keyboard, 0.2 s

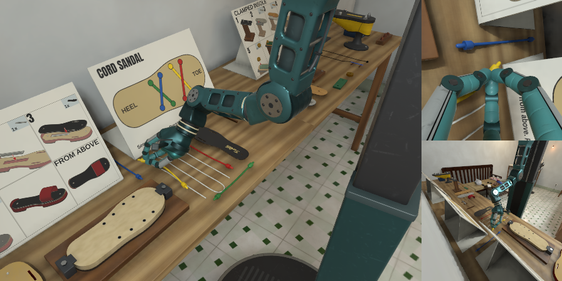R -189 630 720, -73 66 17, -13 -38 92, 0, tips 0 -8 153, 6 4 153, -7 4 154. Base. Camera 669, -1 62 79, 100 1 0

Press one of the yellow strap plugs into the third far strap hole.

> r10 k1 l1
